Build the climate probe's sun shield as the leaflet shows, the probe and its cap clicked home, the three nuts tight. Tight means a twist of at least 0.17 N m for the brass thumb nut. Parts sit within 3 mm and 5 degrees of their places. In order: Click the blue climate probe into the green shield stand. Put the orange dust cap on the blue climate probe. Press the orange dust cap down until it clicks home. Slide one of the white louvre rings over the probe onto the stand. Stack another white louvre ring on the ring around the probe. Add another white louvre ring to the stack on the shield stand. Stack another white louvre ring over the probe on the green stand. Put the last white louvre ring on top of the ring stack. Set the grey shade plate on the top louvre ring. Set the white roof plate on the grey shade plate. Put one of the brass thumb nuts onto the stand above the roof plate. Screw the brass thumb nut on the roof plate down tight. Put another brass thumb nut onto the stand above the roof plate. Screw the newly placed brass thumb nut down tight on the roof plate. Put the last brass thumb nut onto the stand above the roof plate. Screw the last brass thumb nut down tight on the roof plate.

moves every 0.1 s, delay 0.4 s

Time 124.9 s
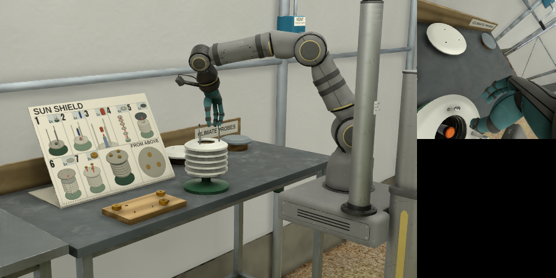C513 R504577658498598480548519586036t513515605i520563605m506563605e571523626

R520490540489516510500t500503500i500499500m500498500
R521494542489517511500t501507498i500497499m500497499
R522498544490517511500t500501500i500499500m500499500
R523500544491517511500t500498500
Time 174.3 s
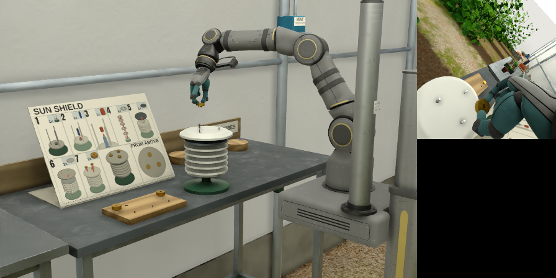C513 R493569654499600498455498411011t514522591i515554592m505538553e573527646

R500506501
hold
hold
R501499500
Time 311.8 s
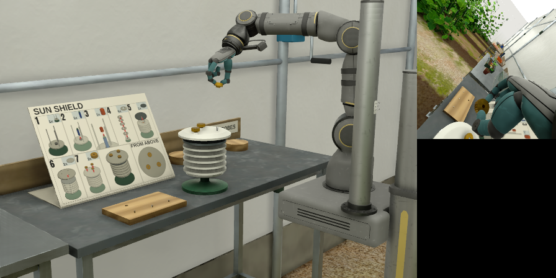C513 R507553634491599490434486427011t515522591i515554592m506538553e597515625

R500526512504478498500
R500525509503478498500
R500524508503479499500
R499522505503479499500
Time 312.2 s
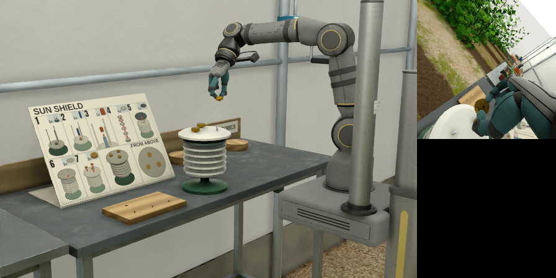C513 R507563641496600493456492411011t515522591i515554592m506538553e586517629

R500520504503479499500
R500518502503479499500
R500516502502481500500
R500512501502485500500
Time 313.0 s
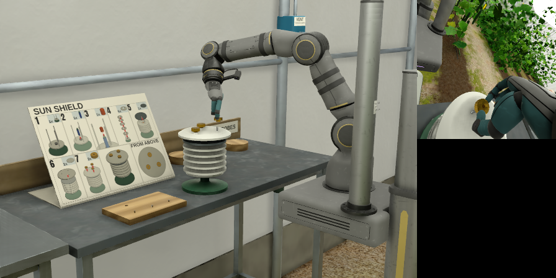C513 R507577644500600499502499400011t515522591i515554592m506538553e572524635

R500500500502500501500
R499500500504500501500
R499500499507500501500
R499500499508500501500
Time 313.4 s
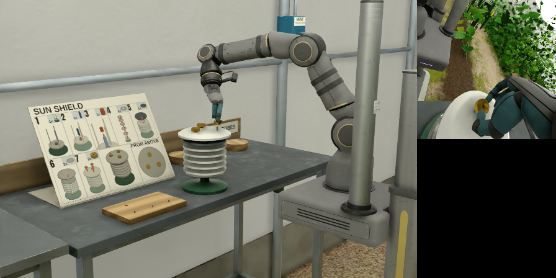C513 R507579645500600500508500400011t515522591i515554592m506538553e571524635

R499500499508500501500
R499500499506500501500t499506497m500500499
R500499500504500501500
hold
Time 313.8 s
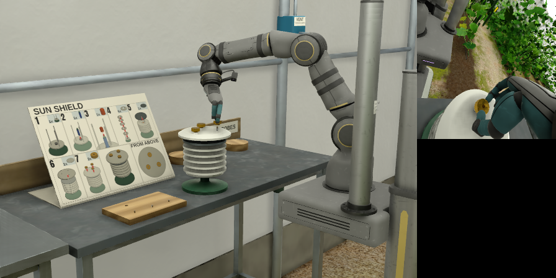C513 R506579644499600507508507401011t515522591i515554592m506538553e572523633

hold
hold
hold
R501500501
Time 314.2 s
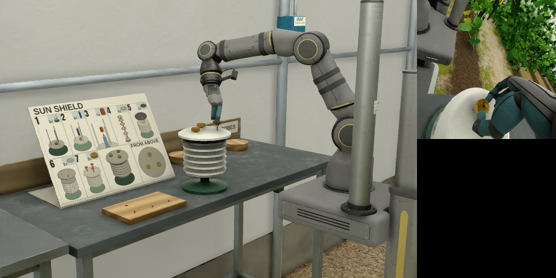C513 R506579644498599513508513401011t514522591i514554592m506538552e573522632

R501501501
R501503501
R501504501
R500504500
R500504500
R500504501
R501504501
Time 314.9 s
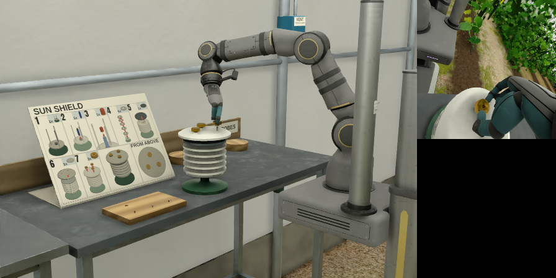C513 R506580644498599513508513401011t514522591i514554592m506538552e573522632

R500504501
R500503501
R500502501
hold
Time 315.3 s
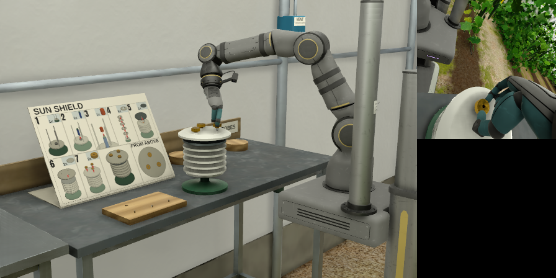C513 R506581644498599513508513401011t514522591i514554592m506538552e573523632

hold
Rt500503498i501496498
Rt499500500i500499500
Rt500499500i500501500
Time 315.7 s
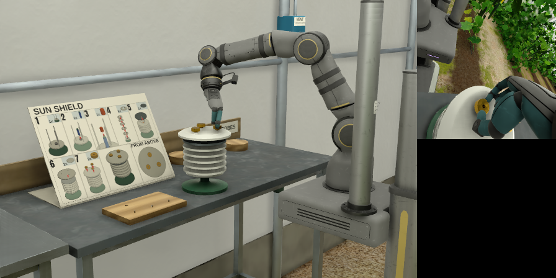C513 R506582644498599513508513401011t514522591i514555593m506538552e573523632

Rt500498500i500502500
Rt500497500i500503500
Rt499496500i499503500
Rt499496500i499505499m500499504
Rt500499500m500499505
Rm500500505
Rm500500505
R501500501499500500500m500500505
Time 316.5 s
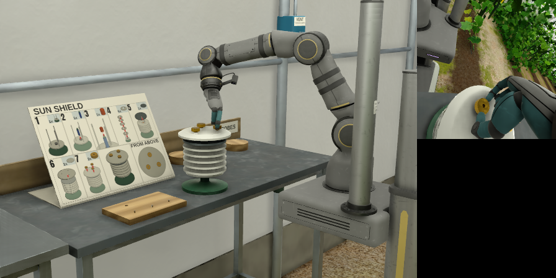C513 R506582644498599513508513401017t514518591i514559592m506537553e573523632

R501500501497500499500
R501501501494500499500i500499500
R501501502492500499500
R501501502491500499500
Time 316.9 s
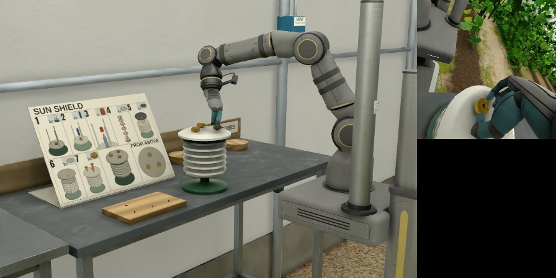C513 R506582644498599513508513401018t514518591i514561592m506536560e573523632

R501500502492500499500
R501501502495500499500
R501500501
hold
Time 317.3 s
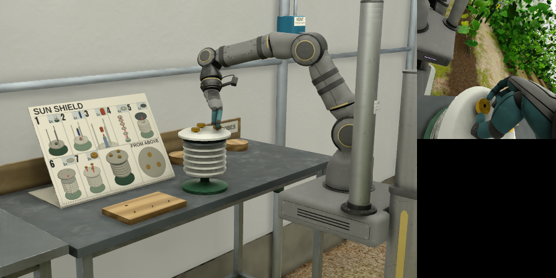C513 R506583644499600504508504400018t514518591i514560591m506537562e571524634

hold
Rt501505500i501495500
hold
Rt500504500i500495500
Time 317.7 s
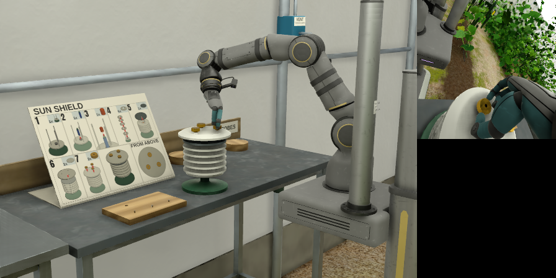C513 R507583644500600500508500400017t514518591i514560592m506537562e570525635

Rt499498499i500495500
Rt499499499i500499499
Rt500502498i501497498m500500499
Rt500506498i501494497m500500497
hold
Rt501506499i501493498m500500497
Rm500500497
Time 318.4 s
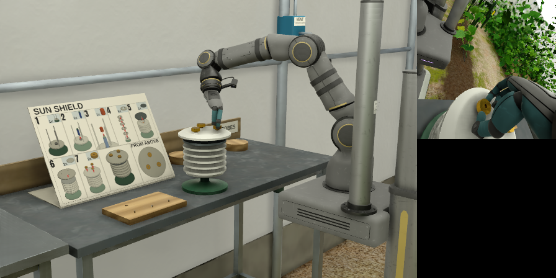C513 R507583644500600500508500400012t514521590i515555591m506537561e570525635

Rt501506498i501492497
Rm500500497
hold
hold
R500500501500523500500i501493497m500500498
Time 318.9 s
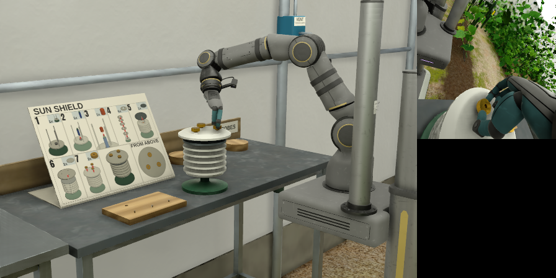C513 R507583644500600500508500400011t514522591i515555592m506537557e570525635

R500500502500546500500
R501499503500563500500
R501500503500566500500m500501499
R501500503500567500500
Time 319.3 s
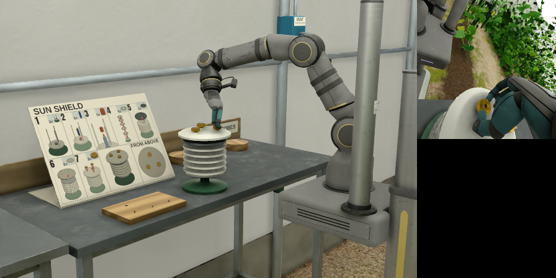C513 R506583644500600500502500400011t514522590i515555591m506537555e571524635

R502500503500566500500
R502500503500564500500
R502500502500560500500
R502500502500556500500
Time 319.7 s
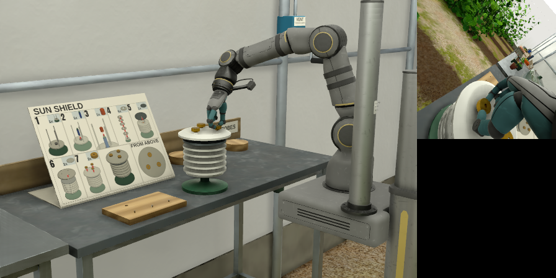C513 R507583645501600500422500438011t515523590i514555591m506538553e588517628

R502499501500552501500
R502500501501550500500
R502500501501550500500
R502500501500552499500
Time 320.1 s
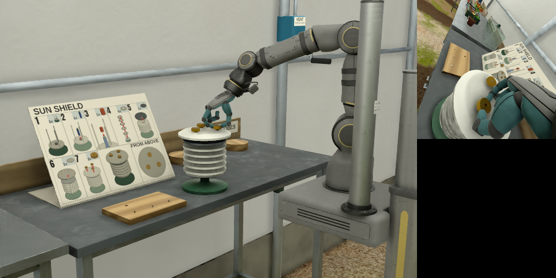C513 R507583645501600499400501508011t515523590i514555592m506538553e603515622

R502500501500556500500
R502500501501561500500
R502500500501565500500t500502499i501496498
R502499500501566500500t499500500i500500501
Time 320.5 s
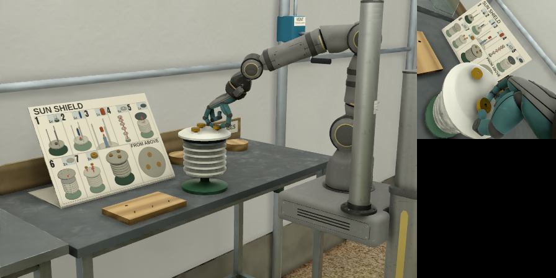C513 R507583645501600499425501566011t515523590i514556592m506538553e604515616

Rt500499500i500501500
R501499502501497500500t500498500i500502500
R500500502500457500500t500497500i500502500
R501500503500438500500t500497500i500503500
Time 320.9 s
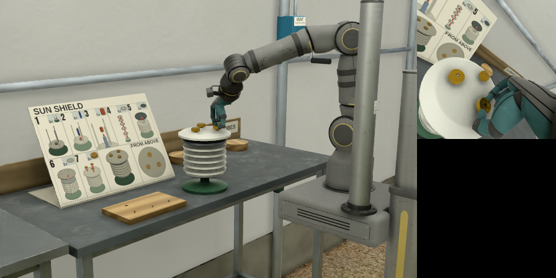C513 R508583645500600499485501599011t515523590i515556592m506538553e591516623

R500500502500436500500t499496500i499504500m500499503
R499498502500440500500m500499506
R498498502500445501500m500499506
R498498503501448501500m500500505
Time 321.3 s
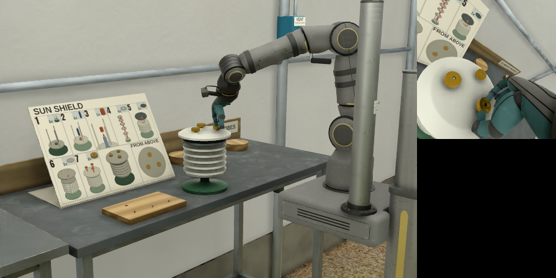C513 R508584645501600499458501591016t515520590i514558592m506538553e597515619

R498499503500450501500m499500504
R498500502500449500500
R498500501500446500500m500500502
R498500500500443501500
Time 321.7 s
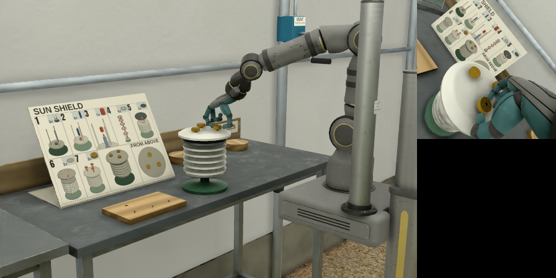C513 R508583645501600500406501534019t514517590i514562592m506536560e605515617

R498499500500439501500
R498500500499436501500t500503500i500497499
R499500500499434501500t501505500i501495499
R499500499499433501500i501495500e446517519
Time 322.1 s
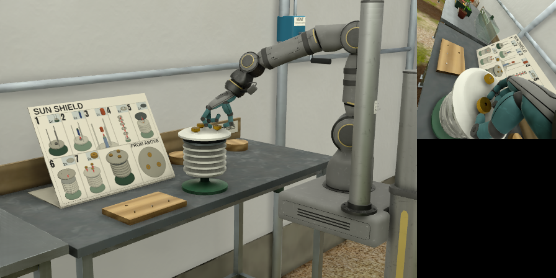C513 R507583645501600500403501476019t514517590i514562592m505536562e600515623

R500500499500433500500t500503500i500495500
R501500498500441500500t500502500i500500501
R501500500499480500500t499498500i500499500
R501500501499525500500t500501499i501497498m500500499
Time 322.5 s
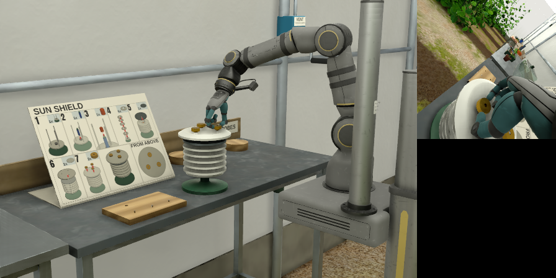C513 R506583645500600500460500408013t515521590i514557591m505536562e582519631

R502499502500556500500t500503498i501494497m500500497
R502499502500565500500t500502499i500497498
R502499503500567500500i500497499m500500497
R502499503500566500500t500502500m500500497
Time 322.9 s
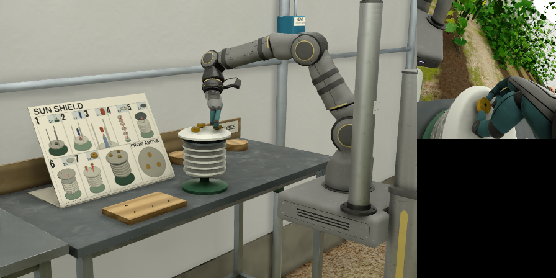C513 R506583644500600500473500404012t514521590i515555591m506536562e574522633

R502499502500564500500i501496499
R502499502500560500500t501503499i501494498m500500497
R502499502500556500500
R502499502501552501500t501505498i501491497m500500497
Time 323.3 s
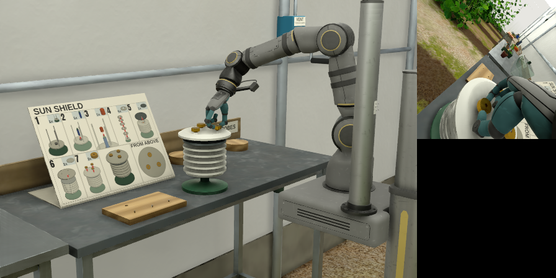C513 R507583645501600500411501455011t514522590i514556591m506537558e593516626

R502499501501550501500
R502499500501551500500
R502500500500552500500i501492497m500501499
R502500500501556500500m500501499
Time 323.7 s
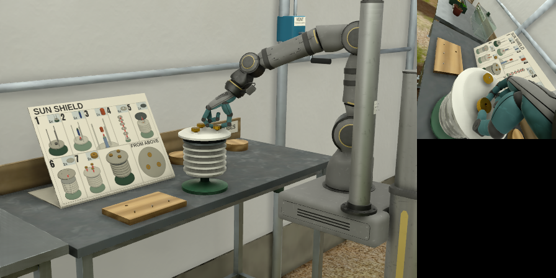C513 R507584645501600499403501523010t515523590i514555591m506537555e605515621

R502499500501560500500m500501499
R502499500501564500500t500502499i501496498
R501499500501566500500t499500500i500499500m500499501
R501499501501542500500t500499500i500501500m500499501
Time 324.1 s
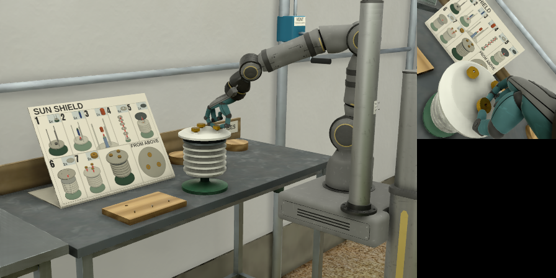C513 R508584645500600499438501579011t515523590i514556591m506537553e602515617

R501499502501498500500t500498500i500502500
R501499502500458500500t500497500i500502500
R501499502500438500500t500497500i500503500
R500500502500436500500t499496500i499504500
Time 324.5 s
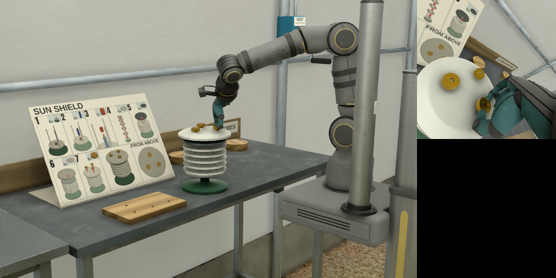C513 R508583645500600500499500600011t514522590i514556592m506537554e587517625

R499499502500440500500
R498499503500445501500t500499500m500500502
R498499503500448501500m500500505
R498499503500449501500m500500505
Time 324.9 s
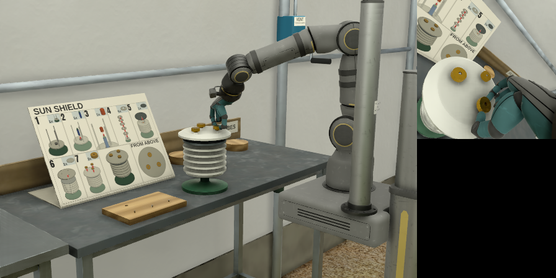C513 R508584645501600499441501581017t514519590i514560592m506537554e600515617

R499500502500449500500m500500505
R498500501500446500500m500500504
R498500500500443501500
R498499499500439501500
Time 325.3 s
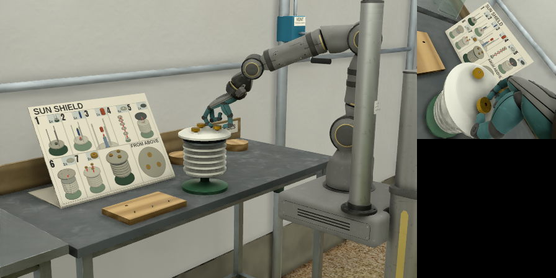C513 R507583645501600500404501527019t514518590i514561592m506537558e605515619

R498499499500436501500t500503500i500497500
R499499500500434500500t500505500i501495500
R499500500499433500500i501495500
R500500499499433500500i501495500
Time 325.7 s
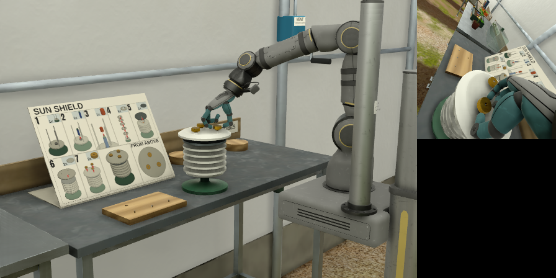C513 R507583645501600500414501449019t514518590i514561592m506537562e596515625

R501501499499441500500i500495500
R501500500499480500500t500498500i500499499
R501500501500525500500t500501499i501497498m500500499
R502499502500556500500t500504498i501495497m500500497
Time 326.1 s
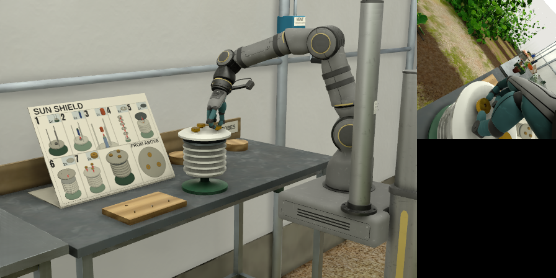C513 R506583645500600500470500405012t514522590i515556592m506537562e577521632

R502499502500565500500t500505498i501494497
R502499503500567500500t501506498i501493498m500500497
R502499503500566500500m500500497
R502499503500564500500
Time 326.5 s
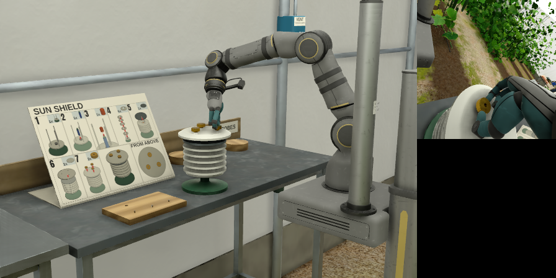C513 R506583644500600500464500407011t514522590i515555591m506537561e579520632

R502500502500561500500i501492497m500500497
R502500502500556500500
R502499501500552501500
R502499501501550501500m500500498
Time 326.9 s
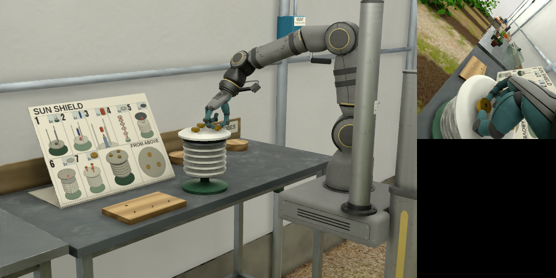C513 R507583645501600500407501464010t514523590i515555591m506537557e597515625

R502499500501551500500
R502500500501552500500
R502500501500556500500m500501499
R502499501501560500500
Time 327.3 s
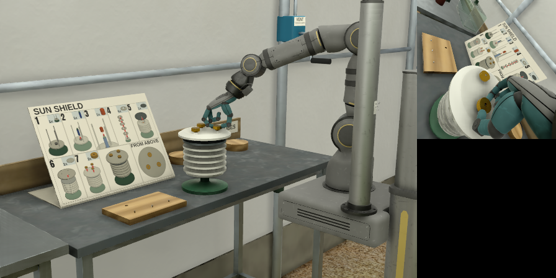C513 R507584645501600499405501531010t515523590i514555592m506537555e605515619

R502499500501564500500t500502499i501496498
R501499500501566500500t499500500i500500501m500499501
R501499500501555500500t500499500i500501500
R501499501501532500500t500498500i500502500
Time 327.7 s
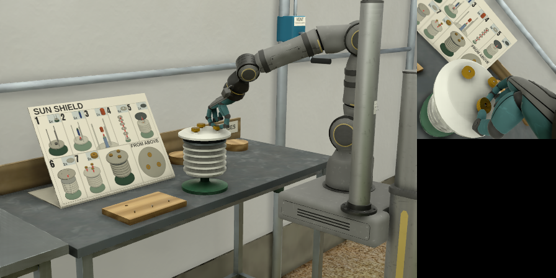C513 R508584645501600499455501589011t515523590i514555592m506538553e599515618

R501500501501512500500t500497499i499502499
Rt500497500i499503500
Rt499495500i499504500m500500503
Rt500497500m500500505
